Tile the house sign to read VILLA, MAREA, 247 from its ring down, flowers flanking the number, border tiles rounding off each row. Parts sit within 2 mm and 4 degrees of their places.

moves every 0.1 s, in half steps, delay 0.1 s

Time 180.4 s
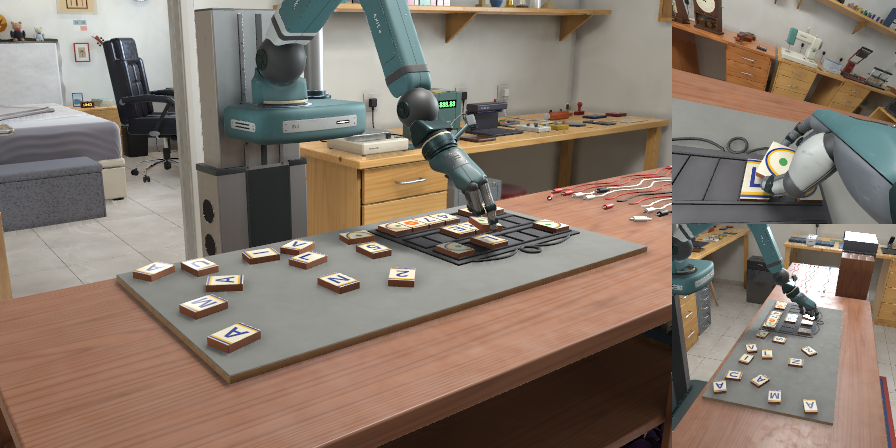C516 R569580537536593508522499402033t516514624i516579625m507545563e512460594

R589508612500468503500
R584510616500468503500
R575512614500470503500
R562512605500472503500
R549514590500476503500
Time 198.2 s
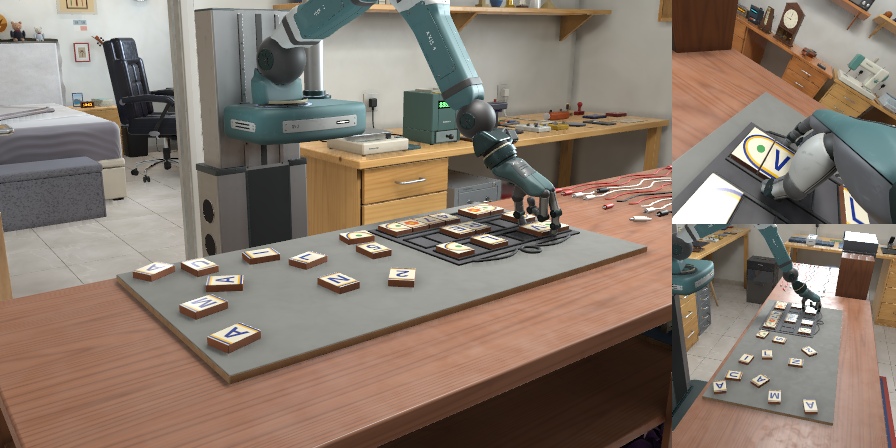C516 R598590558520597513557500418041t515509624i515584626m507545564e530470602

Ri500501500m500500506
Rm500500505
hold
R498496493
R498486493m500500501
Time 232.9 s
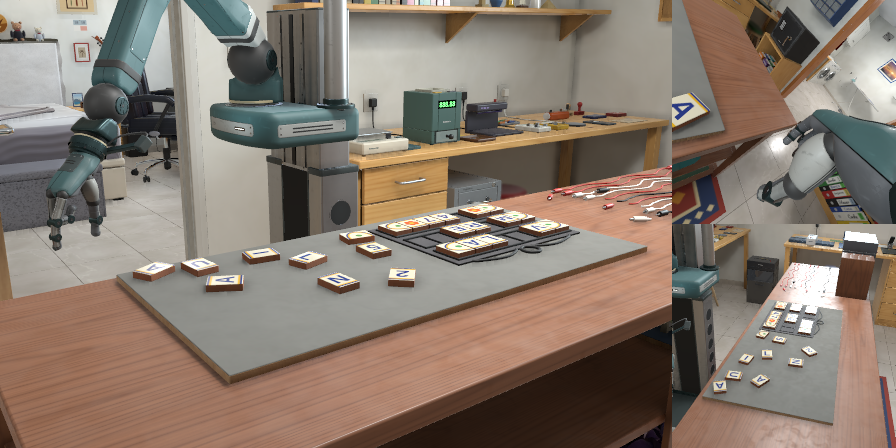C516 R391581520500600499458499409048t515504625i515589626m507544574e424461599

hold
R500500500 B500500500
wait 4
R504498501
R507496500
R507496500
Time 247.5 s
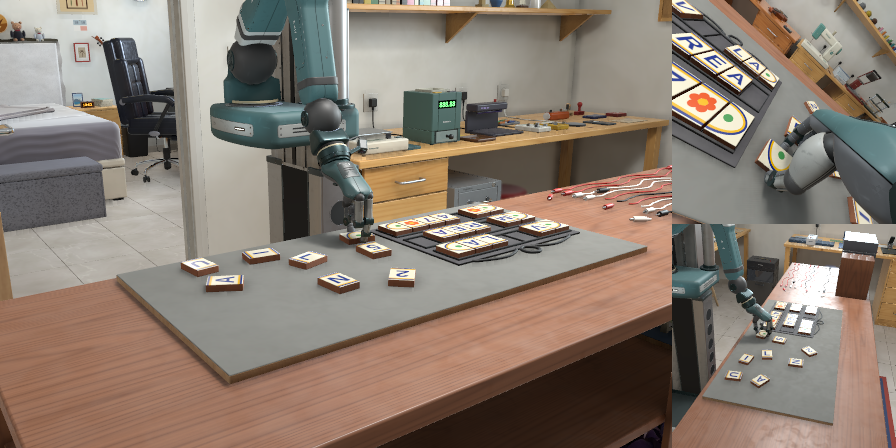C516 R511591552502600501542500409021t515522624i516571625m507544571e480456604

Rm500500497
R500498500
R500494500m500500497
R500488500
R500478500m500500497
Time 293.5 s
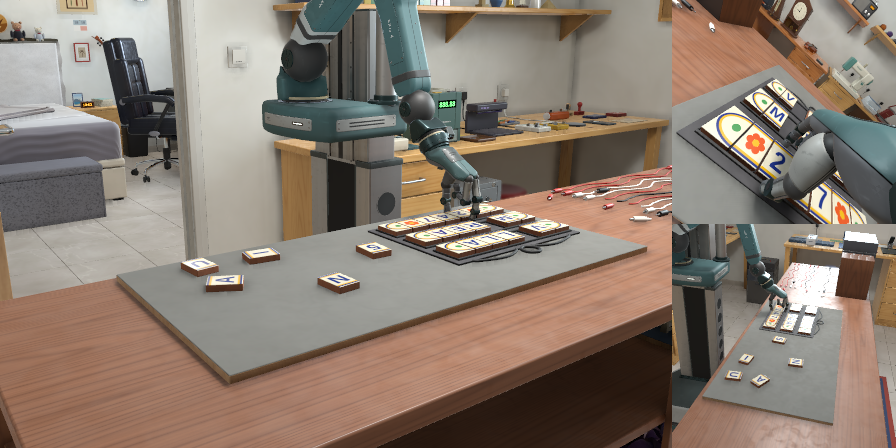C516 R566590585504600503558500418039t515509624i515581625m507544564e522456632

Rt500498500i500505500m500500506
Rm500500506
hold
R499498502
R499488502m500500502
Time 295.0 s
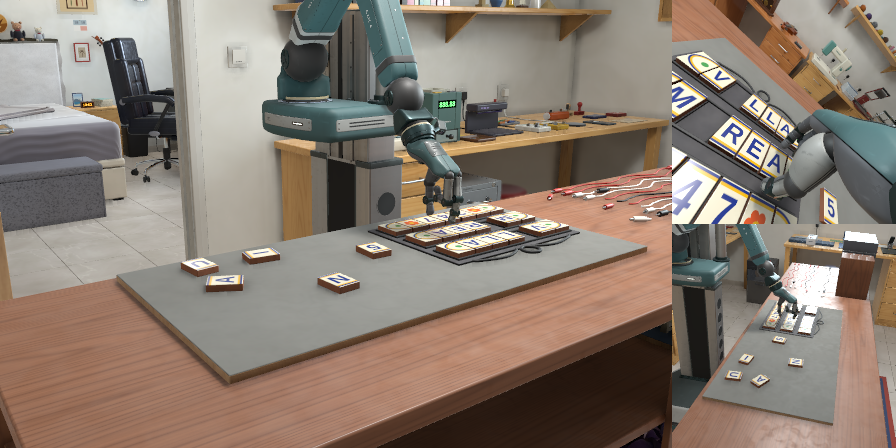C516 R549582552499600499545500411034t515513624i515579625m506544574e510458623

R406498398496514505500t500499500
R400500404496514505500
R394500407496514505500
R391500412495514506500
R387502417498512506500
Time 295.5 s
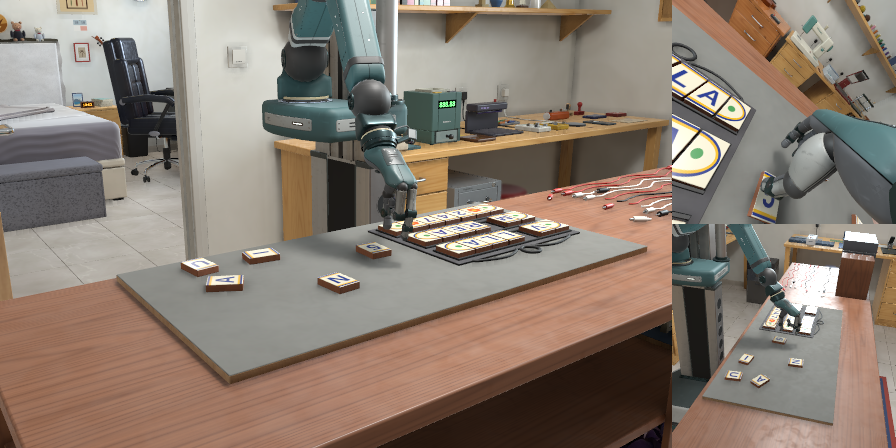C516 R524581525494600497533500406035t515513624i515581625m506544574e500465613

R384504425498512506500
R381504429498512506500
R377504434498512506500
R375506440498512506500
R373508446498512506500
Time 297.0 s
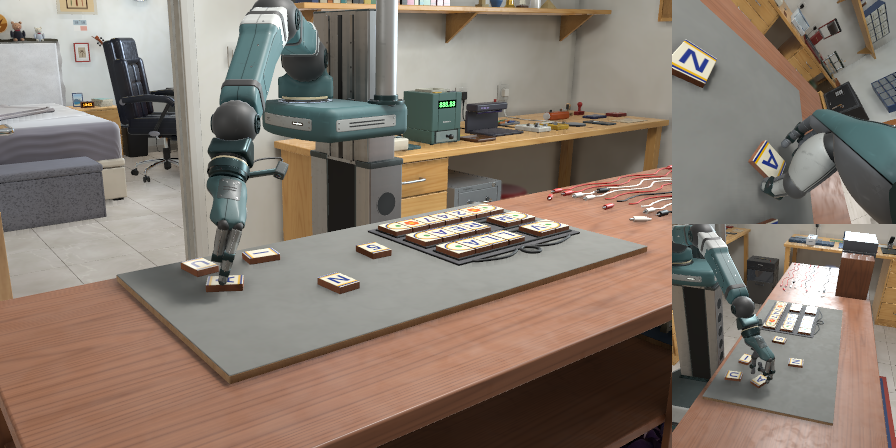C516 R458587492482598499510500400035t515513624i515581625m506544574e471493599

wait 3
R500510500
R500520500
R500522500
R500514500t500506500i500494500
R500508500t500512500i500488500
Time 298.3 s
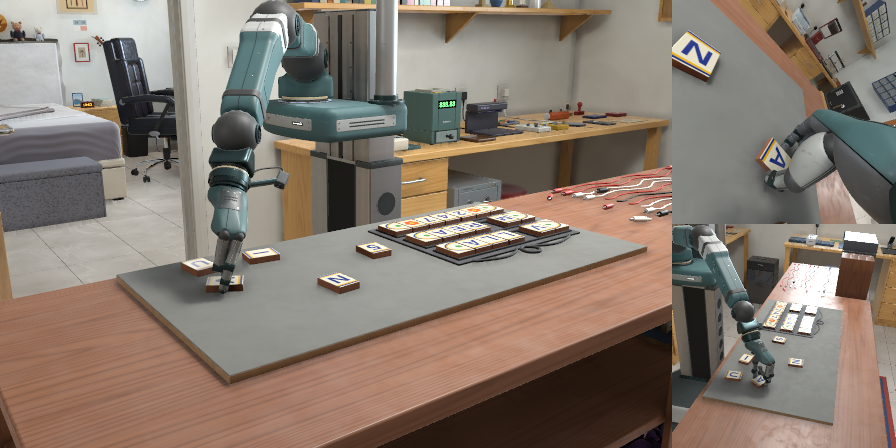C516 R458591492482598498510500401022t515521625i515573626m506544574e471496598

Rt501518496i502481495
Rt501520495i502481495m500500497
Rt501513497i501487497m500500497
Rt501508499i501492499m500500497
Rm500500497
R500498500m500500497
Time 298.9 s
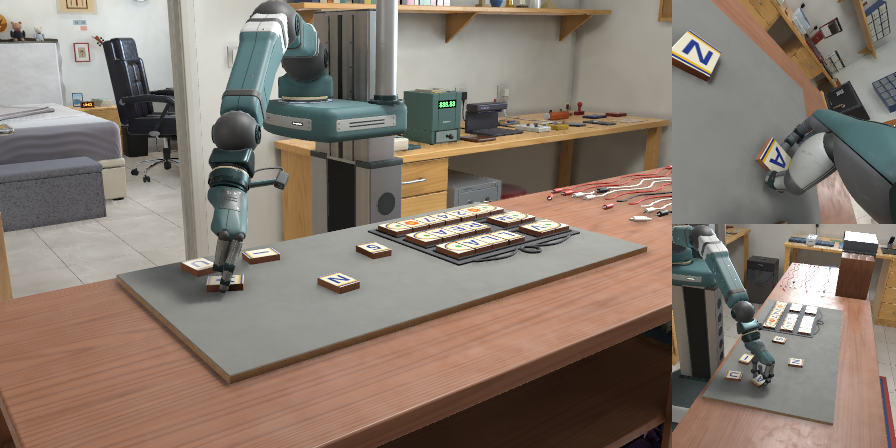C516 R458591492482598498510500401021t515521624i515571625m507544569e471496598

R500494500m500500497
R500488500
R500478500m500500497
R503472502
R521468515498494503500
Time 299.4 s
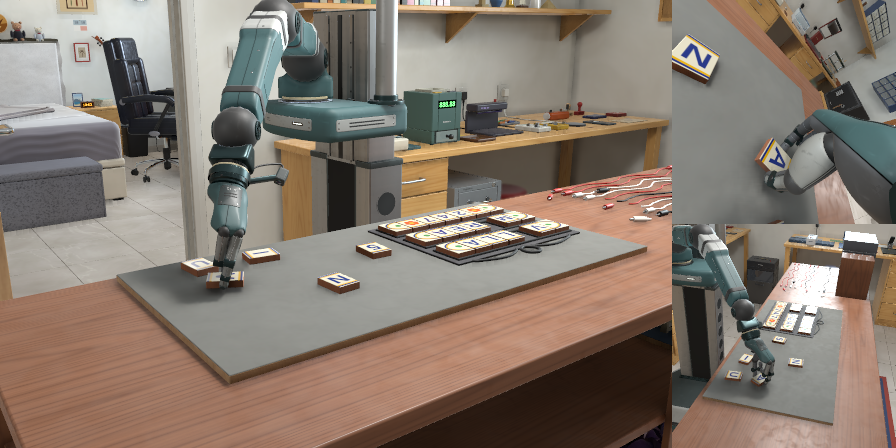C516 R458589492482598498510500401022t515521624i515572625m507544565e471494598

R544470535498486506500m500501499
R572474558497476510500
R592478578495470514500t501510498i501490498m500501499
R603484593494466515500t501512498i501488498
R603488603494464515500t501514497i501486497
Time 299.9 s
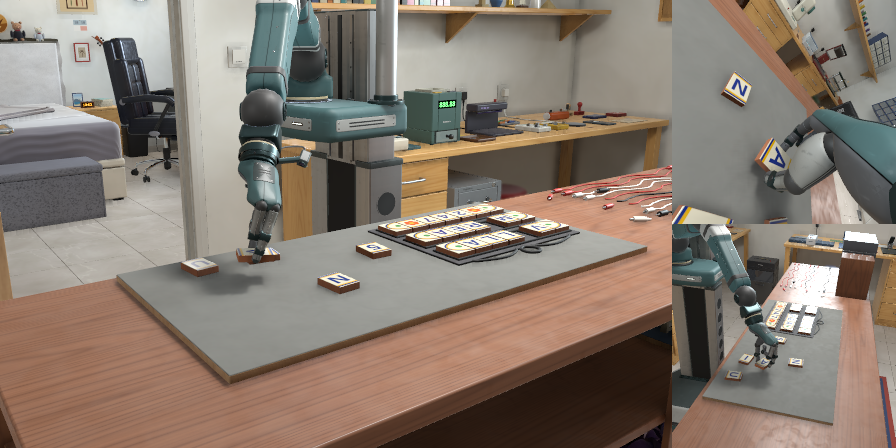C516 R472582503476597492525498403022t515521624i515572625m507545563e478476604

R601494609493462517500t501516496i502485496
R597498614493462517500t501518496i502483496
R590502621491460518500t502519495i503481495
R583506623491460518500
R570510614491464516500
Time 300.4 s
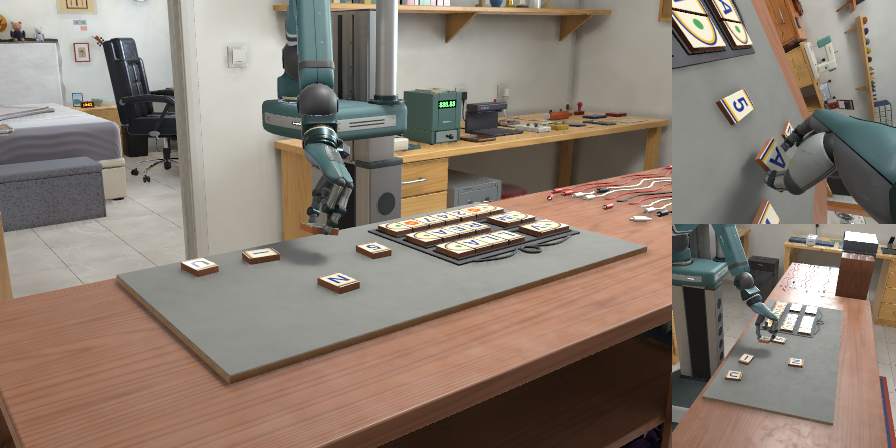C516 R496580531466590474557497418021t516522624i515571625m507545563e489458616

R554516595493470512500t501519495
R536520566496480509500
R522520541496488505500t501516497i502484496
R512514521499494502500t500510498i501490498
Rt500508499i501492499
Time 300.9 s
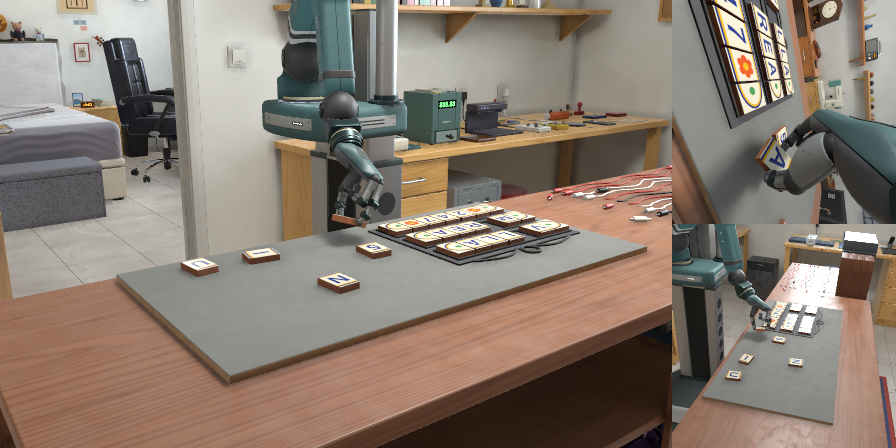C516 R508583553464584460574499433021t516522624i515571625m507545563e496454621

hold
Ri501491498
R500500500t500507499i501492498
R498512499499498502500t500506499i500493499
R497522500t500505499i500495499m500500501
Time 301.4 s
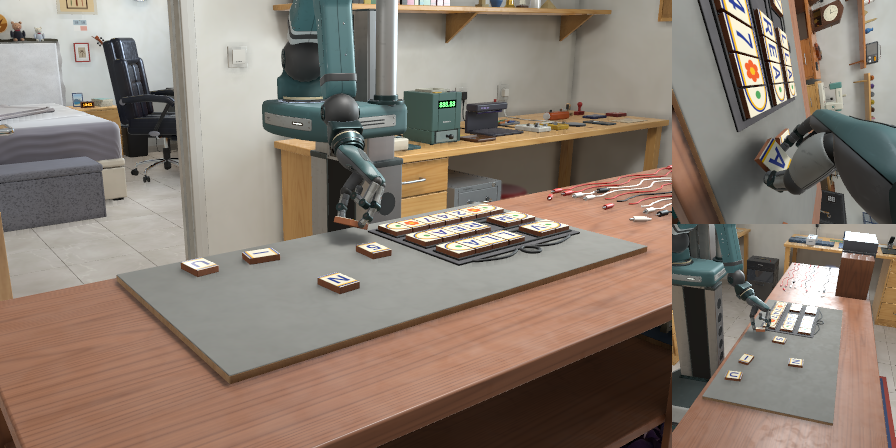C516 R509584553465584459575500434022t516521624i515571625m507545563e497455621

R497522500t500504499i500496499m500500502
R497514500m500499503
R497510498499500502500i501497499m500499503
R495512496m500499503
R498514496
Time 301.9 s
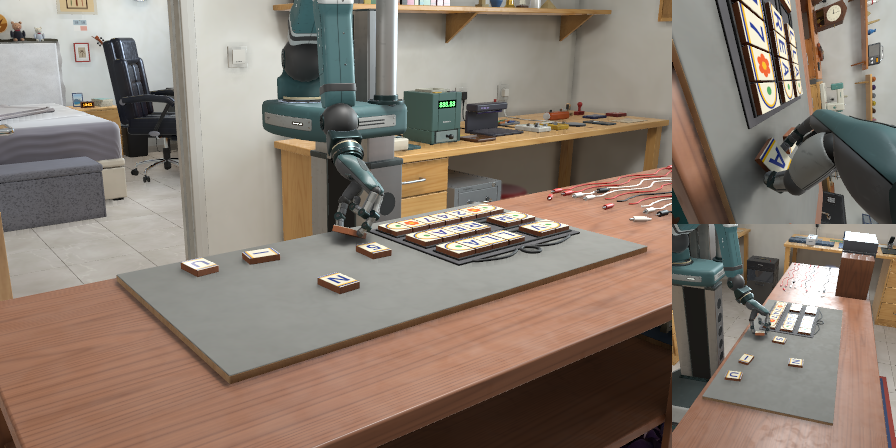C516 R508589553464583458576500435023t516521624i515572625m507544566e497458618

R500512497t500503500i500497500
R500506500497500500500t500501500i500499500m500500499
Rt500499500i500501500
R499500502500500500500t500497500i500503500
Rt500495500i500505500
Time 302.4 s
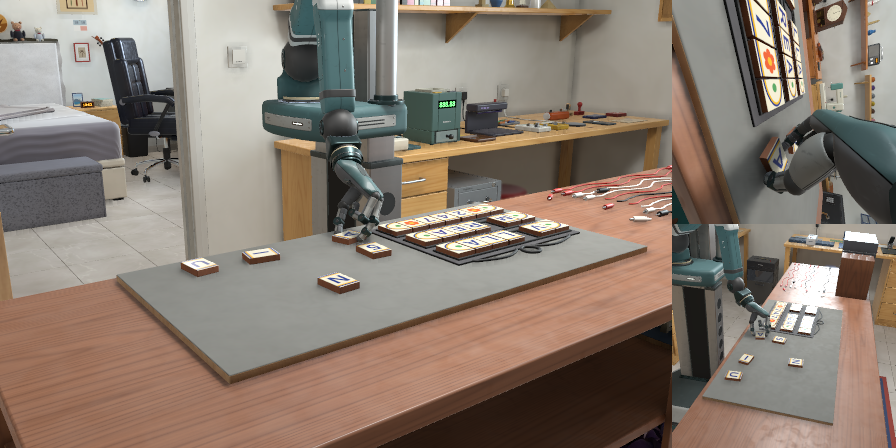C516 R508591552464583457576500435024t515520624i515573625m507544566e497461616

Rt500492500i500507500m500500503
Rt500494500m500500506
Rm500500506
Rm500500505
hold
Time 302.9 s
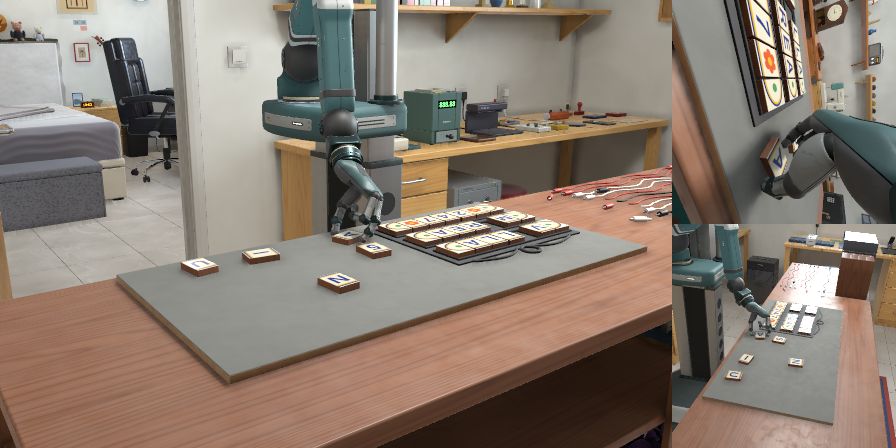C516 R508591553464583458576500435035t515513624i515581625m507543572e497460616

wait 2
R500496500m500500501
R500486500
R498476499501502498500t500495500i500506500
R491472488502512491500t500492500i500509500
R481470476504524481500
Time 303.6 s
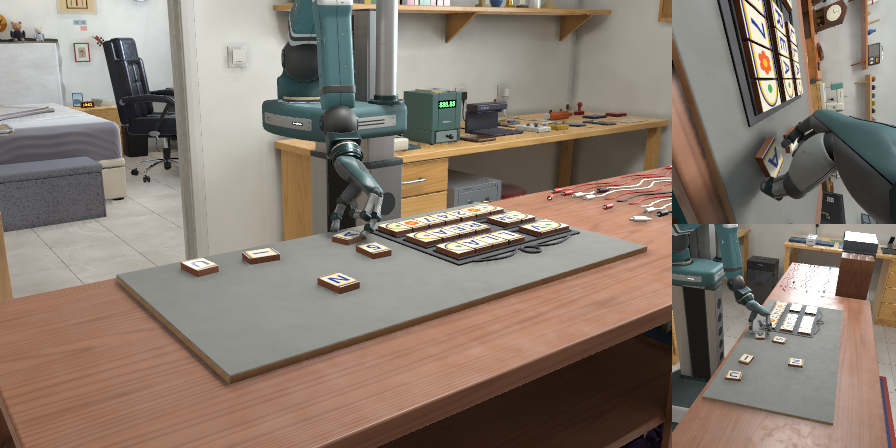C516 R508588553464583458575500434036t515512624i515582625m507543574e497458617

R469472465507538470500i500504500
R460474456510548463500
R454478448509554457500
R447480444509558454500
R442484444507560453500
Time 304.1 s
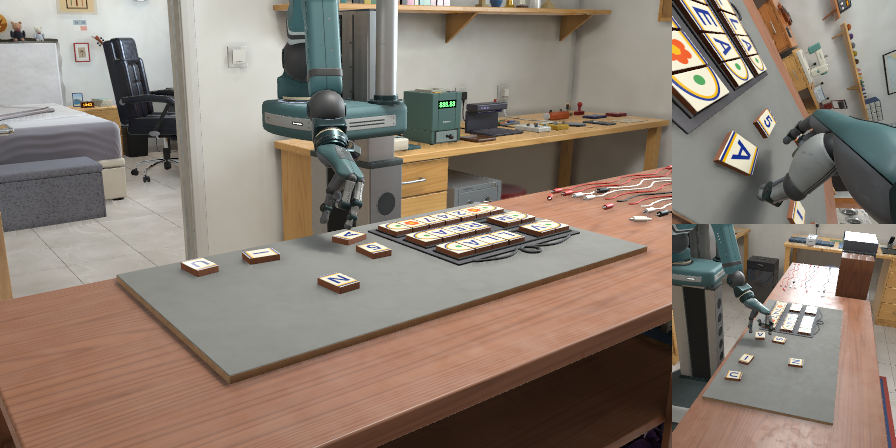C516 R500582543477594475546488412047t515504624i515589625m507543574e491455619

R439486445507560453500
R434490444504560454500
R430492443503560455500
R426496445502560454500
R424500449500560456500
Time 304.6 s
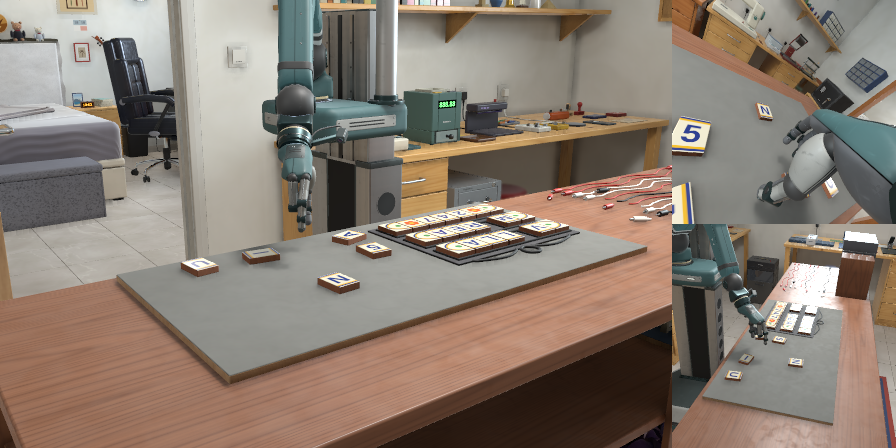C516 R485579529509598485486487402047t515504624i515589625m507543574e482459616

R427504454498554462500
R436506463498544469500
R452510474499532477500
R468512486498522486500
R483508493498510493500
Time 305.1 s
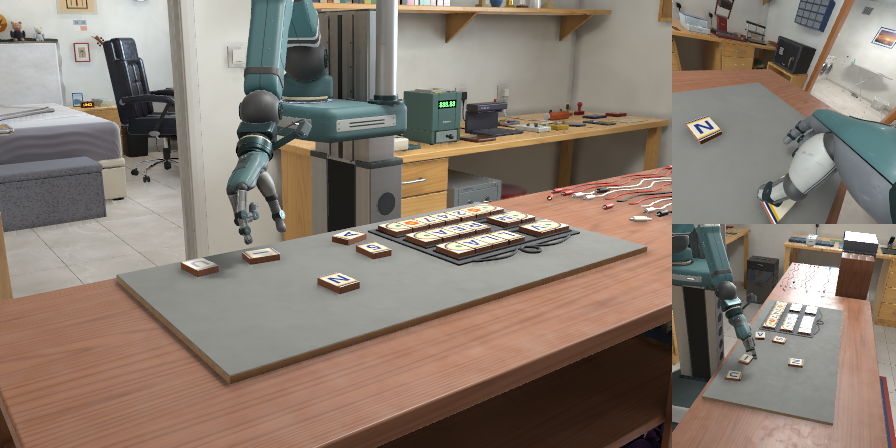C516 R471579518531592477444498417047t515504624i515589625m507543574e474465611

hold
hold
hold
B497500500
B488500499
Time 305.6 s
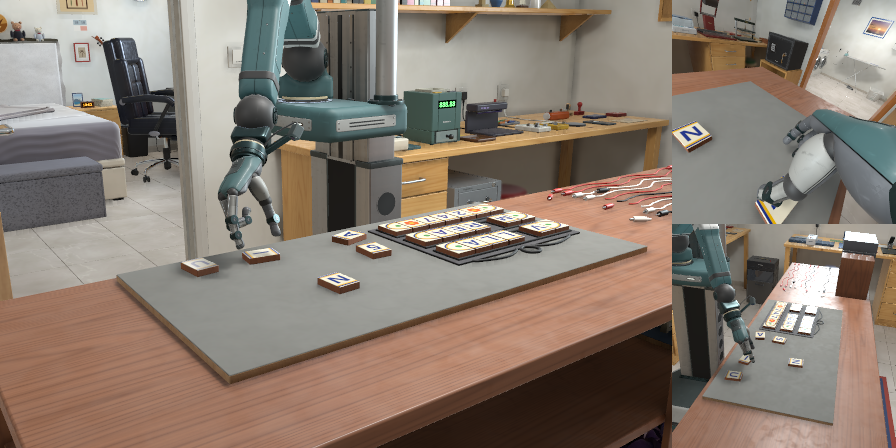C516 R468581516534590474439500421047t515504624i515589625m507543574e473467610

B475500497
B461500495
B450500493
B443500492
B438501491
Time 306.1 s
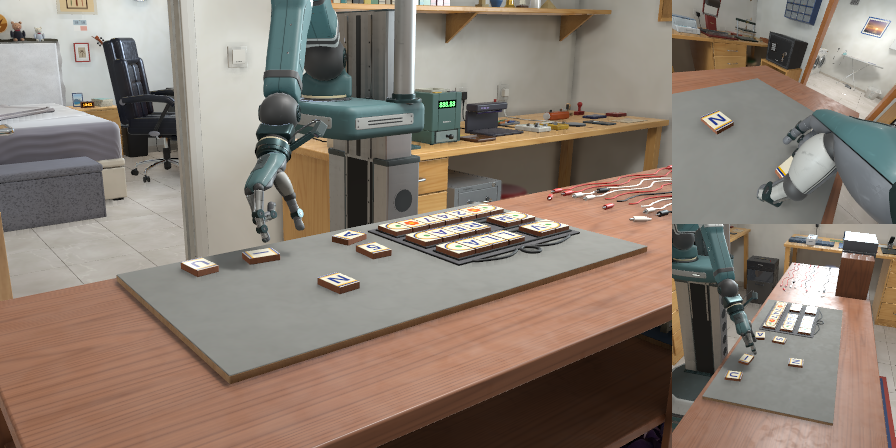C516 R480581528533590473438500422047t515504624i515589625m507543574e484467620

B436501490
B437501491
B443500493
B450500493
B460500494
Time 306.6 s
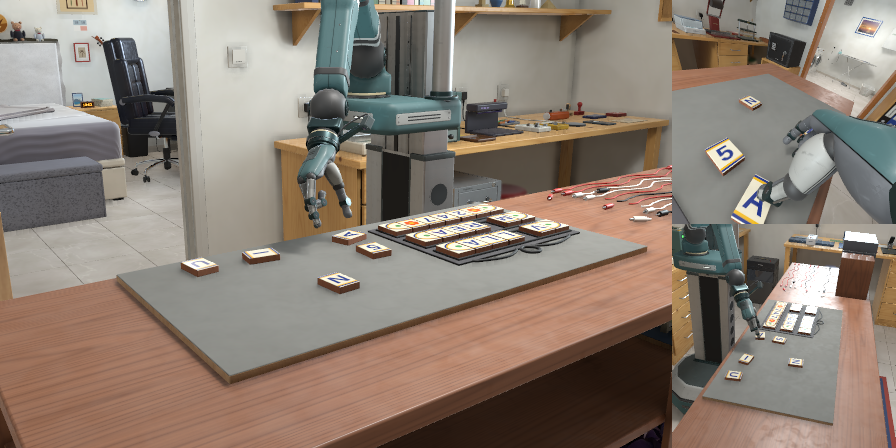C516 R501581547532590472435500424047t515504624i515589625m507543574e508467639

B472500495
R498502499 B486500497
hold
hold
hold
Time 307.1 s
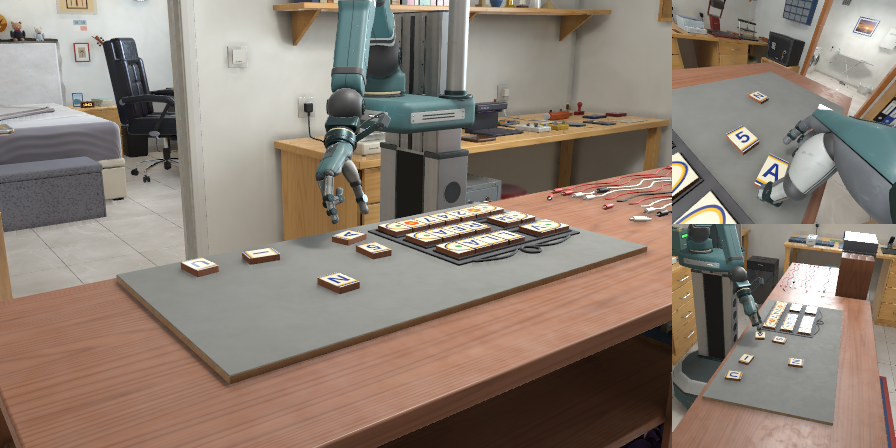C516 R507581553532590472434500425047t515504624i515589625m507543574e518467646

hold
hold
hold
hold
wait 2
R500516500
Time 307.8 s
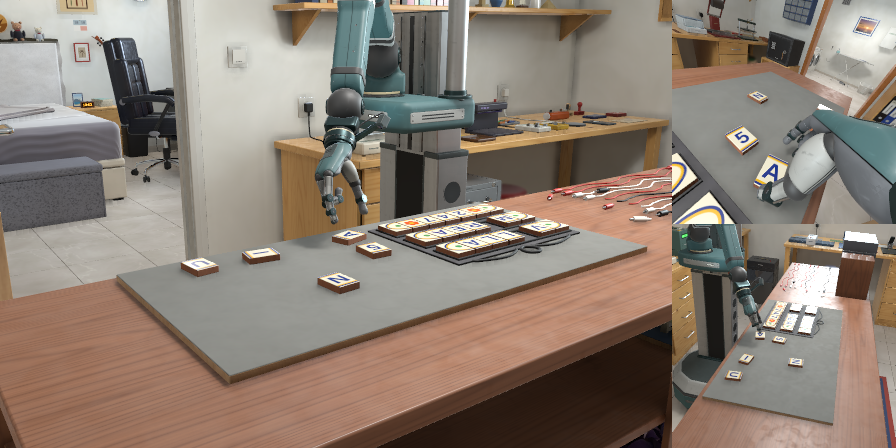C516 R507581553532590472434500425047t515504624i515589625m507543574e518467646

R498530499502498501500
R499532497
R498524499502498501500
R500512500
hold
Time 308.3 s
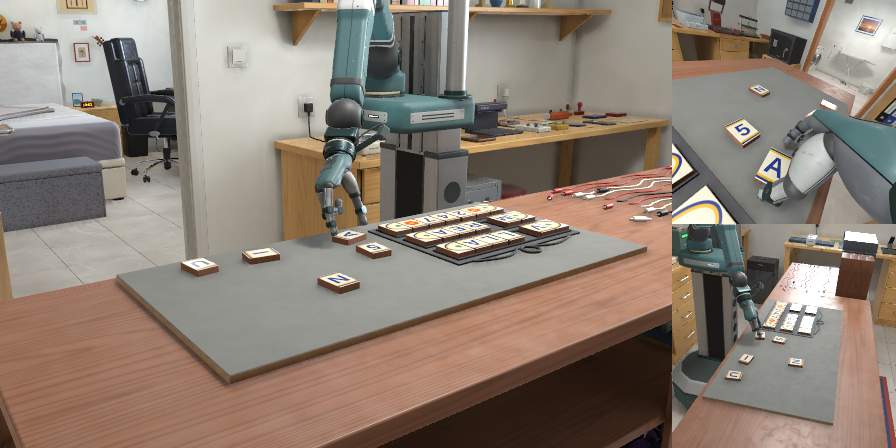C516 R507586552532591473435500424047t515504624i515589625m507543574e517471644

hold
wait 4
R499510502
R499518502
R500520500
R500514500t500507500i500493500
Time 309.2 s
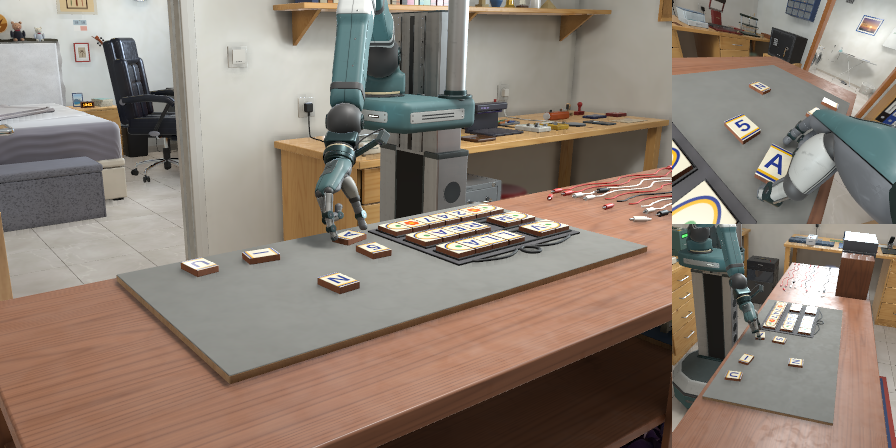C516 R507589553532591473435500424047t515504624i515589625m507543574e517472643

Rt500513500i500487500
hold
Rt500511500i500488500
Rt499501500i500497500
Rt500509499i501490499m500500498
Rt501516498i502483497m500500497
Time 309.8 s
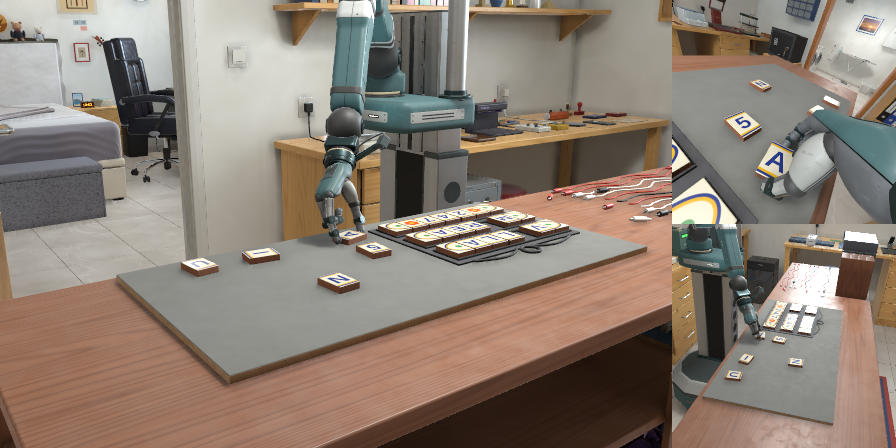C516 R507591553532591473435500424034t516512624i515579626m507543574e517474642

R500502500t501520497i502481496
Rt501521497i502479496m500500497
Rt501522497m500500497
Rt501521497m500500497
Rm500500497
R500500500
R500496500m500500497
R498488499
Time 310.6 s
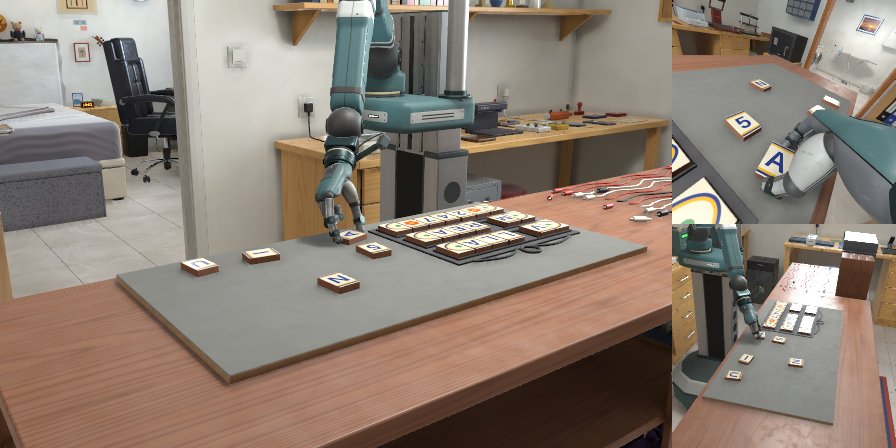C516 R507591553532591474435500424033t516513624i515578625m507544567e517474642

R498478499m500500497
R502472501499498502500
R523468501501490506500
R551468502504478512500m500501498
R583472504506464520500
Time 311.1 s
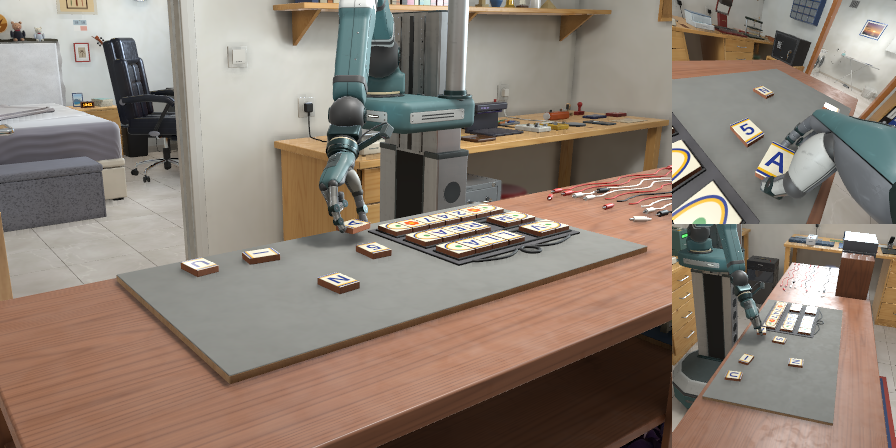C516 R508586553531592474437499422033t516513624i515578625m507544564e518470644

R609476508507452526500
R626480512507442530500
R636484518504438534500
R639488525503436535500
R639492532503434535500
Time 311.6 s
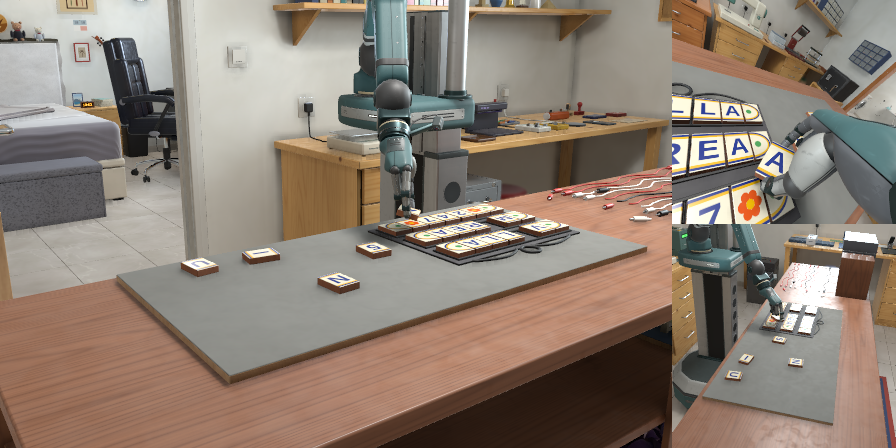C516 R539580557512599491485493401034t516513624i515578625m507545563e531463647

R640496538502432534500
R635502542499432535500
R619508541497438531500
R599512538498448525500
R571516529499464516500
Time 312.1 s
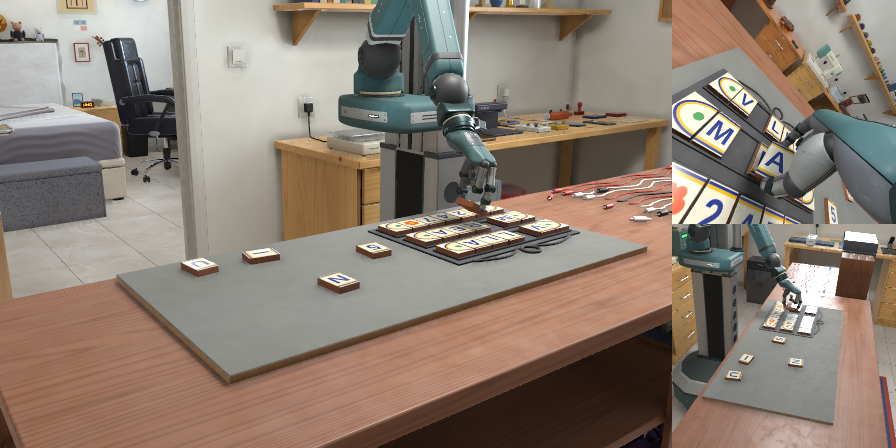C516 R570580566486598490544497410034t516513624i515578625m507545563e547461651

R545516519499478509500
R521510511500490504500
R507504504
hold
hold
Rt501519497i501482497
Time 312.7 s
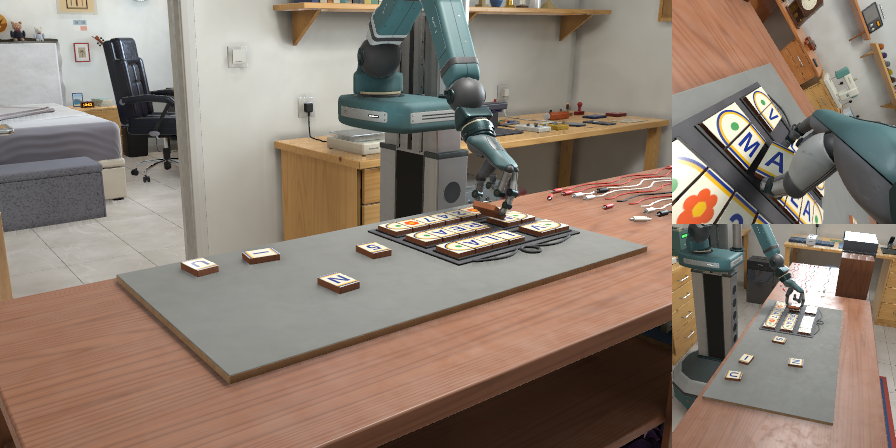C516 R578583570481597487557500418034t516513624i515578625m507545563e552462651

Rt501516498i501485498
Rt501513498i501487498
Rt500511499i501489499
Rt500510499i501490499
Rt500510499
R500502500t500509499i501491499
R503512499t500508499
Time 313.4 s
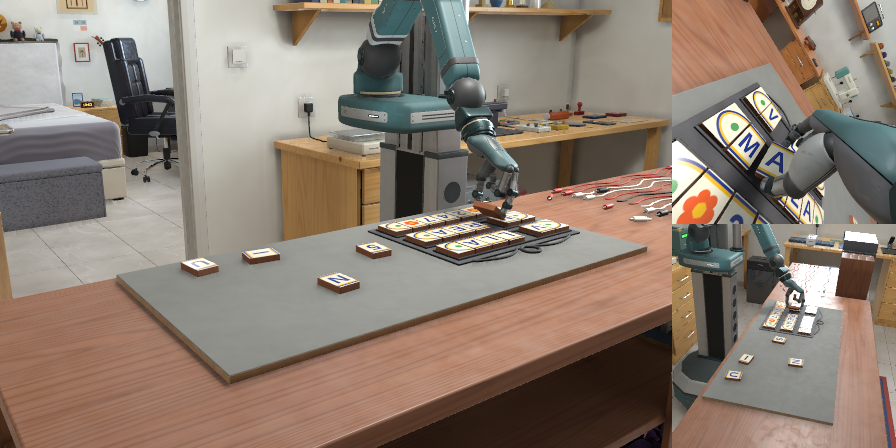C516 R578583570481597487557500418034t516512624i515578625m507545563e552462651

R504520500500498500500i501492499
R503520499t500508500
R500512500m500500501
R498508499
R495508497
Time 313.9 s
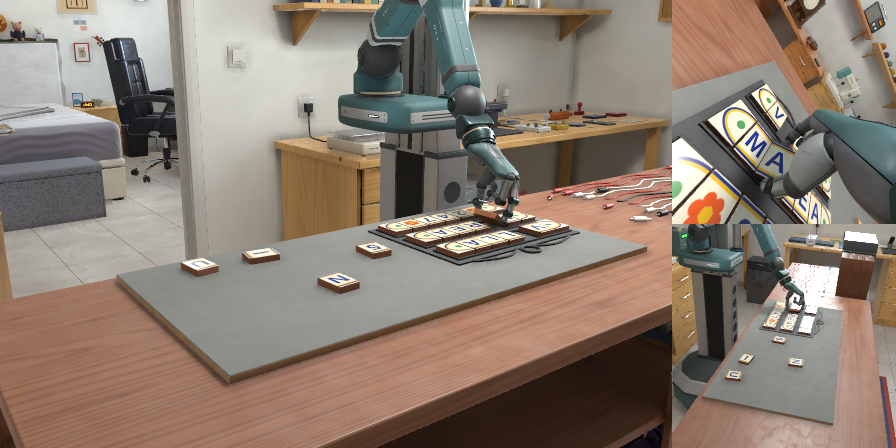C516 R578587570481597487557500418035t516512624i515578625m507545563e553465649

R495508497499500502500i500493499
R498508499
R500508500
R502510501
hold
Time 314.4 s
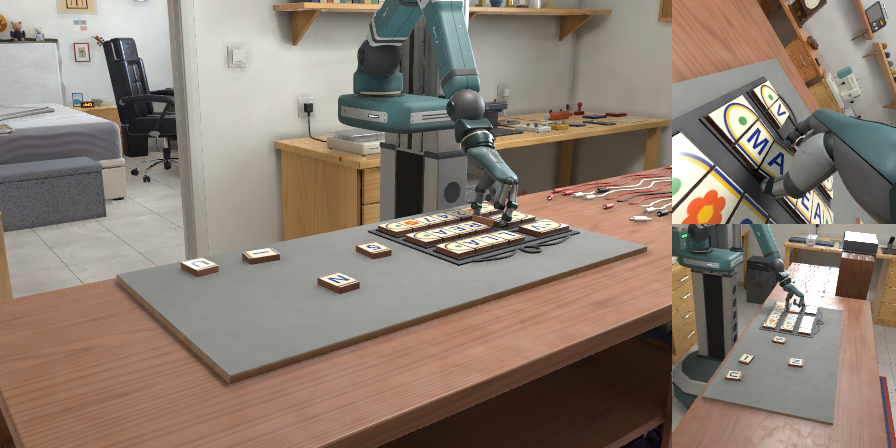C516 R578589569480597486557500418035t515512625i515578625m507545564e553466648

R501504503
hold
R500500500500500500500
R500500500
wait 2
Rt501504500i501496500
Rt500499500i500499500
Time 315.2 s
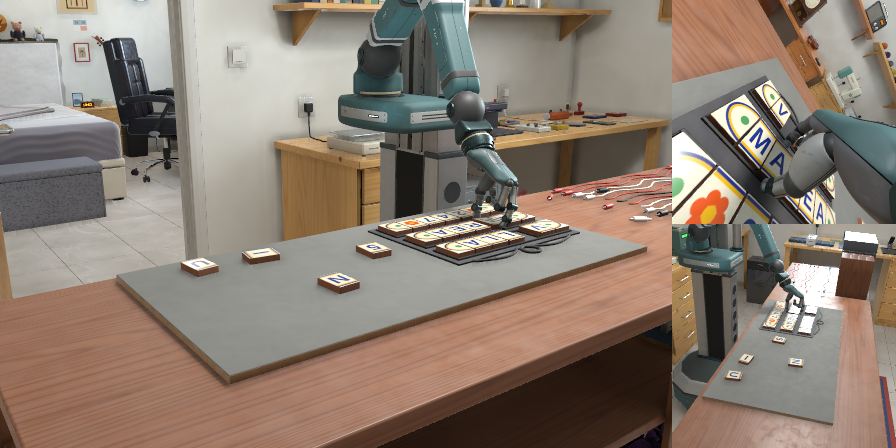C516 R578589569480597487557500418035t515512625i514579625m507545564e553467648

Rt500498500i500502500
Rt500496500i500504500
Rt500491500i500510500m500499503
Rt500492500i500510500m500499506
Rt501496500i501506500m500500506
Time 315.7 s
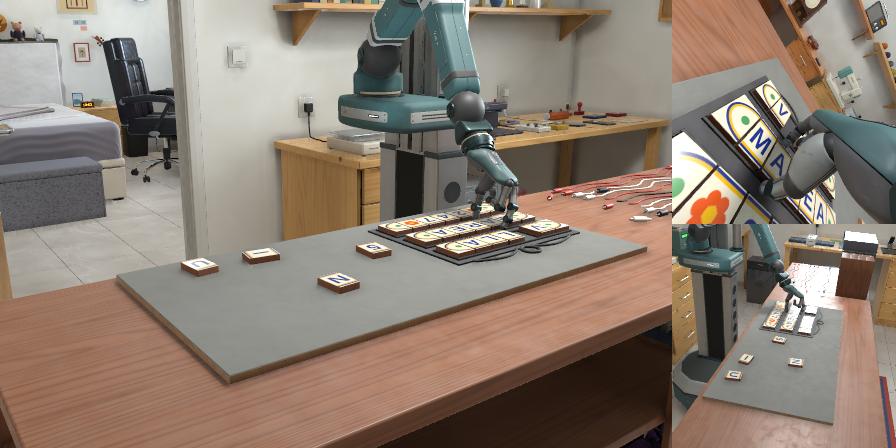C516 R578590569480597486557500418039t515509625i514582625m507545564e553467648

Rm500500506
Rm500500505
Rt500501500
R500492500m500500502
R500482500
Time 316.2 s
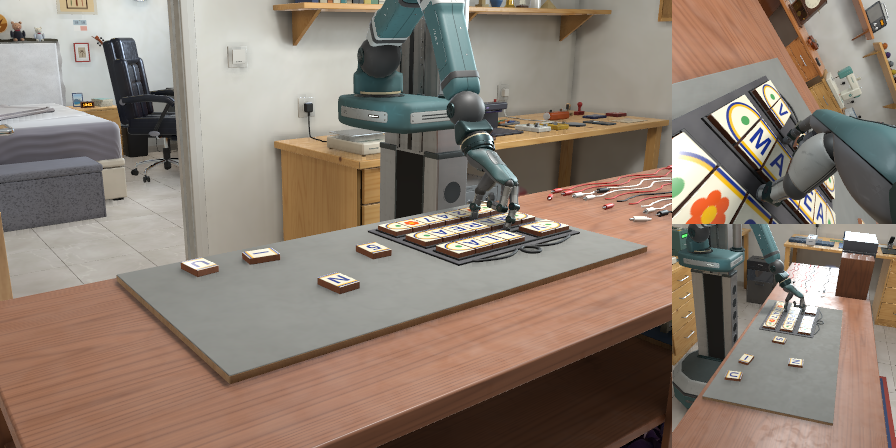C516 R578590569480597486557500418048t516504625i515589625m507543573e553467648

R489474491500508496500m500500501
R469472475499520490500
R442476453499534483500
R417482437499546476500
R397486427498556470500
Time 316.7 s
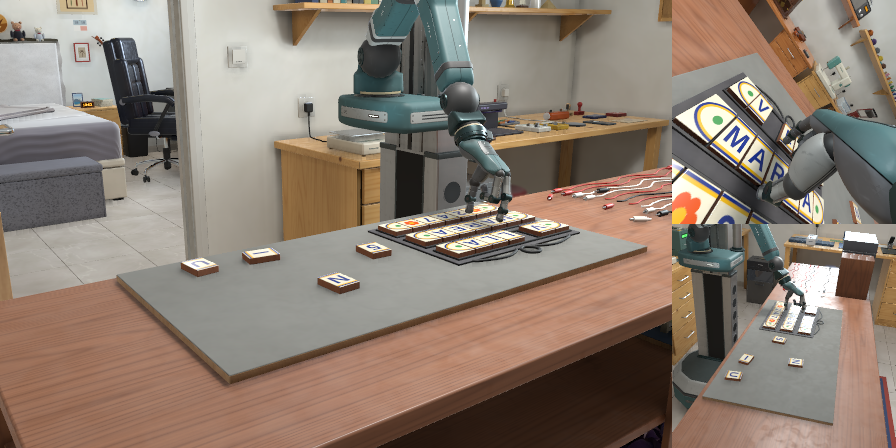C516 R572584564486598489546496411048t515504625i515589625m507543574e549464648

R386490426496560466500
R377494428494560465500
R371496434493558467500
R367500441490556467500
R364502446490556467500
